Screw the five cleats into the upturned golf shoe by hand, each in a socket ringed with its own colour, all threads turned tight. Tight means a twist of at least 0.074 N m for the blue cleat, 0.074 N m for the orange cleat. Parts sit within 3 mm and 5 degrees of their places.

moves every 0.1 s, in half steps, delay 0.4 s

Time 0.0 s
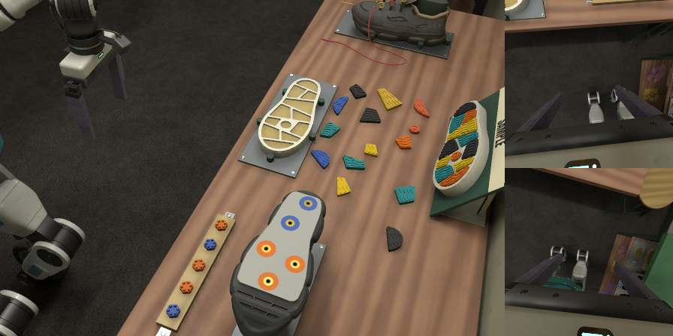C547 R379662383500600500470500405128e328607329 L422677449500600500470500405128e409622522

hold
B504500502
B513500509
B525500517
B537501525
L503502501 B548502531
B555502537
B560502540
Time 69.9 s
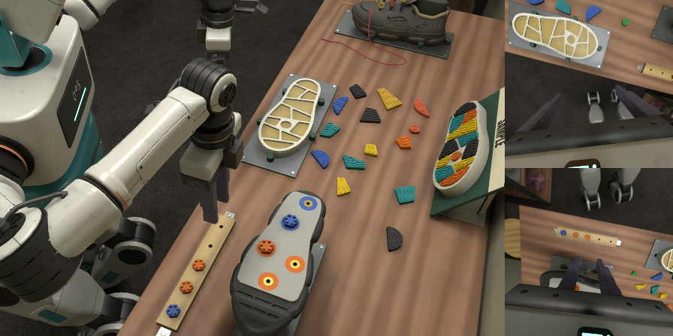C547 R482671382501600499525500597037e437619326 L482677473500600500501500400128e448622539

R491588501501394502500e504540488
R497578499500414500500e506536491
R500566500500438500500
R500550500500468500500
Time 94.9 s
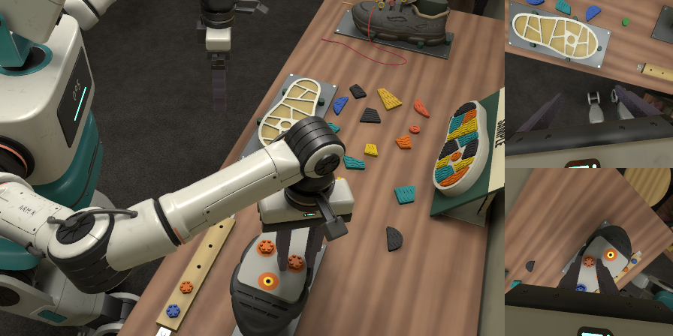C547 R517675359499600500401499483029e450628334 L482677473500600500501500400128e448622539

R500502500500544500500
R501502502500588500500
R501502502500602500500
R501502502499602498500
R501502502499602498500
R501502502500602500500e496490500
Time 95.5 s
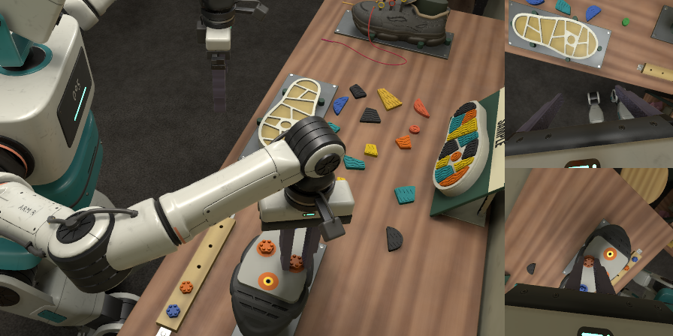C547 R517675359499600500400499497024e450628334 L482677473500600500501500400128e448622539

R501502502500602500500
R501502502499602498500
R500502500499602498500
R500502500500602500500
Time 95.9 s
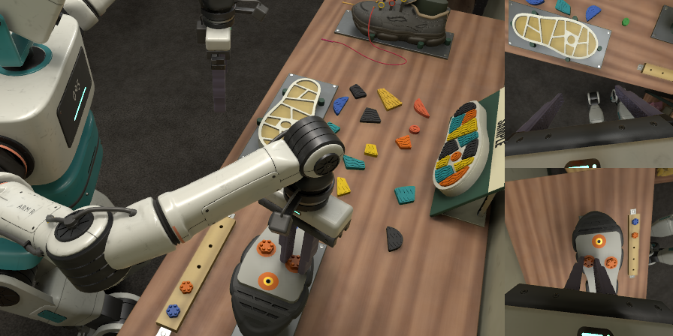C547 R517675359500600500427500568024e449627334 L482677473500600500501500400128e448622539

R502502499498602501500
R502502499498602501500e497488507
R502502499500602500500
R502502499497602499500
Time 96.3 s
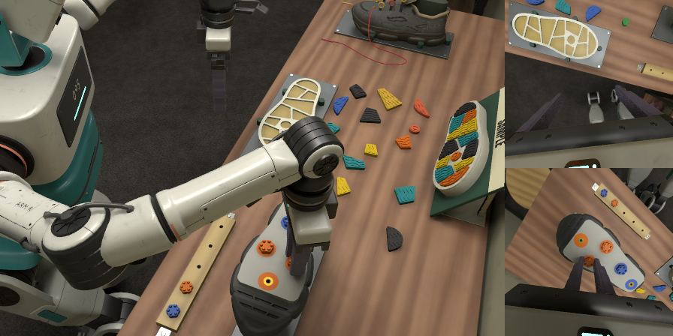C547 R517675359500600500496500600024e449626334 L482677473500600500501500400128e448622539

R500502500498602501500
R500502500498600501500
R500502500498588501500
R500502500500574500500
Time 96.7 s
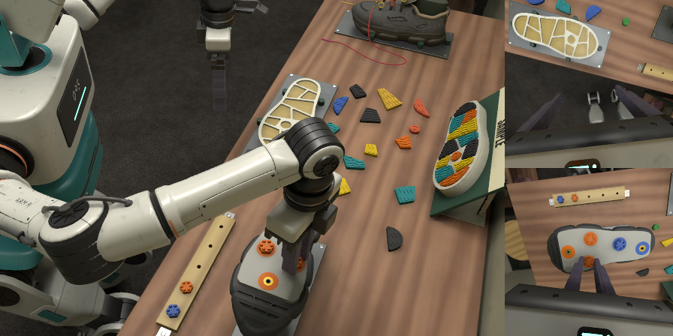C547 R517675359500600501560500580024e448624334 L482677473500600500501500400128e448622539

R500502500500560500500
R500502500498550501500
R500502500498540501490
R501502497500530500500
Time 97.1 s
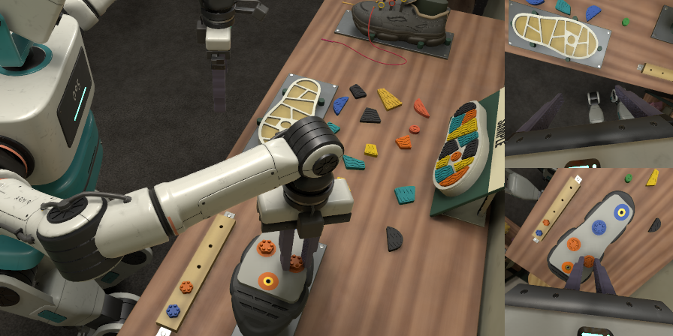C547 R517675359500600500600500510024e448623335 L482677473500600500501500400128e448622539

R501502497501518502500
hold
R499502498500504500500
hold
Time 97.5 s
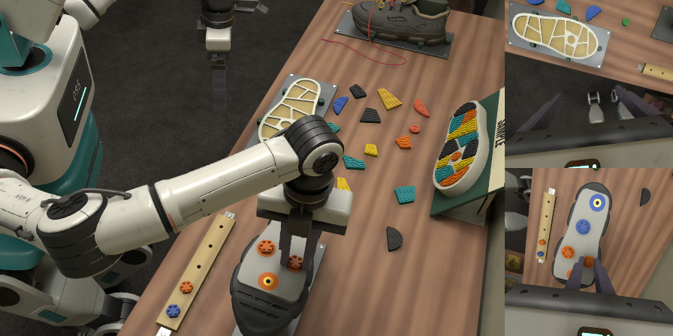C547 R517675359500600499597500475024e448622335 L482677473500600500501500400128e448622539

hold
hold
R499502498500502500514
hold
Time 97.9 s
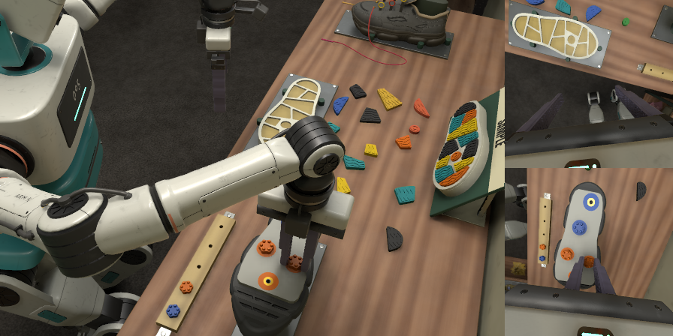C547 R517675359500600500594500465023e448622335 L482677473500600500501500400128e448622539

hold
hold
hold
R501498502
R501492502
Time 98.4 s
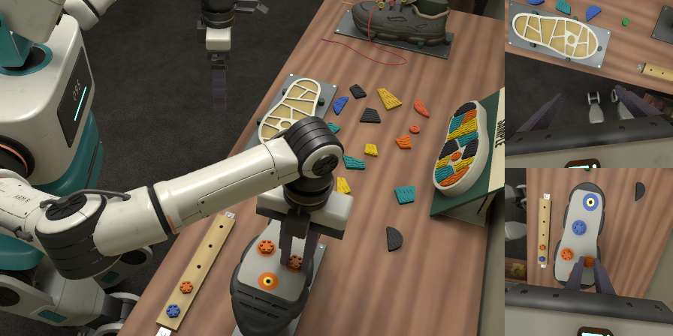C547 R517675359500600500594500465023e447622335 L482677473500600500501500400128e448622539

R498480501
R488466503500486500500
R469456507500462500500e481476493
R445462513500434500500
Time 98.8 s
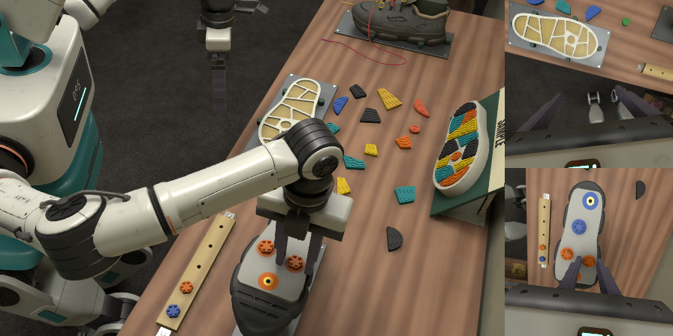C547 R517676359500600500593500464037e447622335 L482677473500600500501500400128e448622539

R422480518500406500500
R409494520500390500500
R405500521501384502500
R405506521499382503500
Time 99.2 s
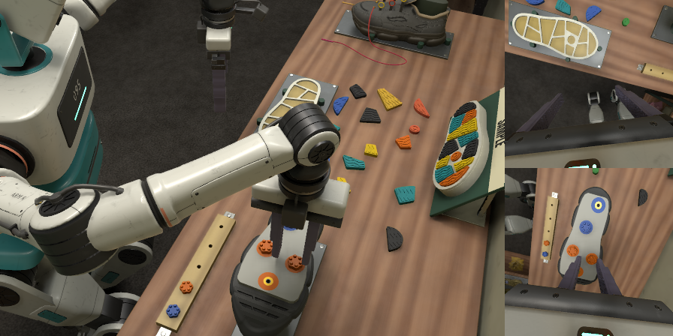C547 R514669360500600500597500477037e445619334 L482677473500600500501500400128e448622539

R407516520501384502500e462520460
R413532518501384502500
R422550518501384502500
R438570514499384503500
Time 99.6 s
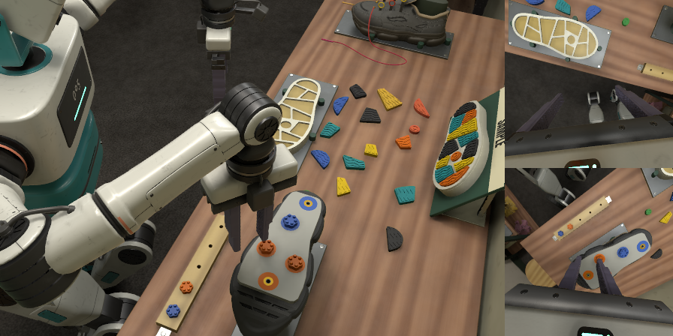C547 R495666364500600500585500553037e436620323 L482677473500600500501500400128e448622539

R455584511499384503500e485540476
R471592506502384503500
R483596503502384503500
R492592502501396502500
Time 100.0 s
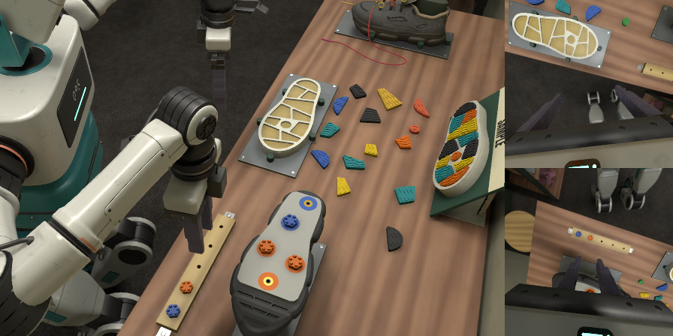C547 R476673368501600499512500599037e428627315 L482677473500600500501500400128e448622539

R496580500500420500500
R498562501500450500500
R500544500500478500500
R500526500
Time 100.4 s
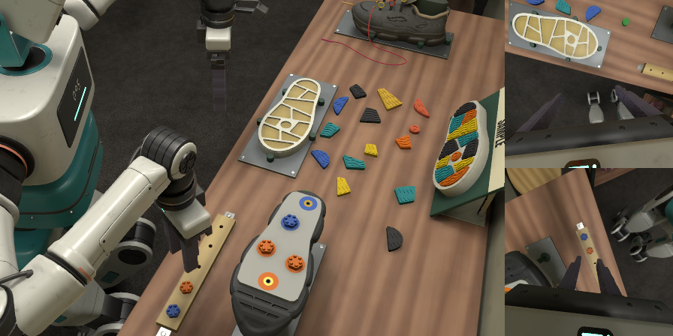C547 R469693370500600500430500572037e426637310 L482677473500600500501500400128e448622539

R500510500
hold
hold
R500512500502502499500e497500499
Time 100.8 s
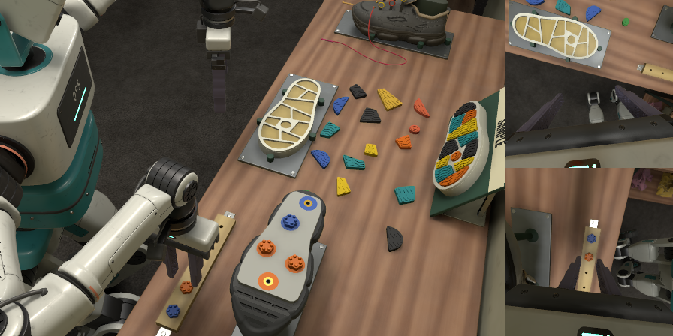C547 R468707370499600499407500537037e426643309 L482677473500600500501500400128e448622539

R501524502e495502496
R501530502e499504498
R501530502
R500524500
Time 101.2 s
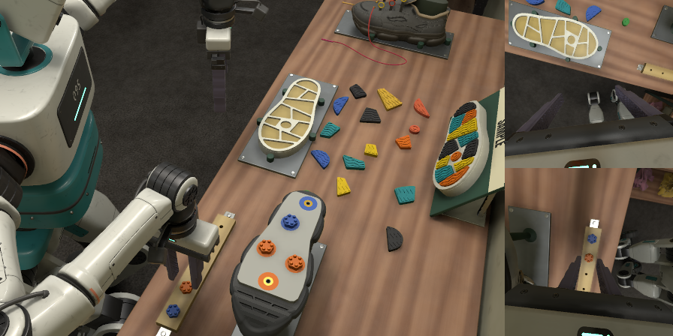C547 R468708370500600499407500537037e426643309 L482677473500600500501500400128e448622539

R500516500
R500508500
hold
hold
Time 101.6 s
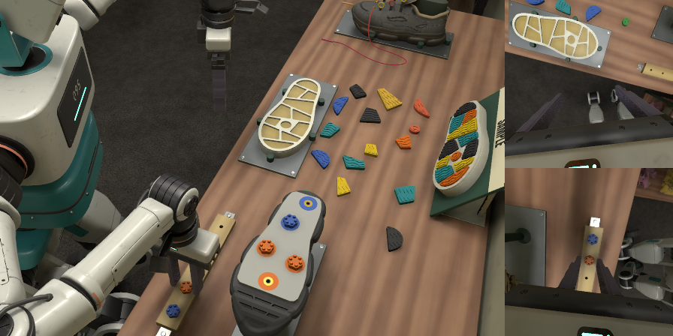C547 R469715370500600500408500538037e426644309 L482677473500600500501500400128e448622539

R500500500500500500478
hold
hold
hold
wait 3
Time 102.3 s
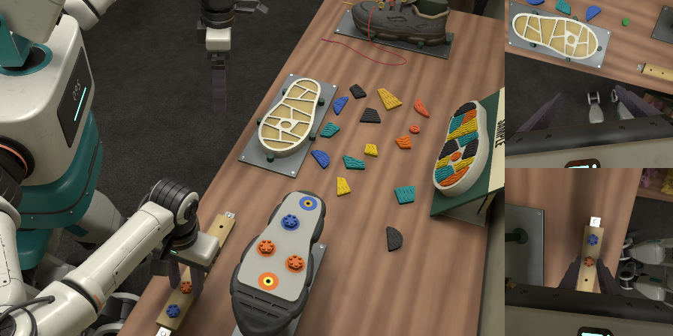C547 R469717370500600500408500538037e426645309 L482677473500600500501500400128e448622539

hold
R500480500
R500458500500496500500
R500430500500480500500
R500406500500460500500
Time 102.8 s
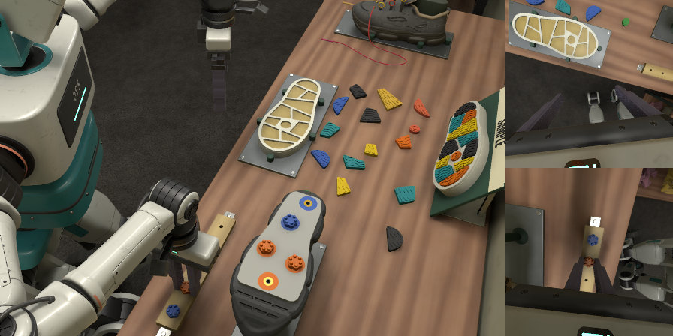C547 R469717370500600500408500538024e426645309 L482677473500600500501500400128e448622539

R503390498500436500500
R507384496498416501500e508460514
R516384492498408501500e514456519
R531390486498408501500
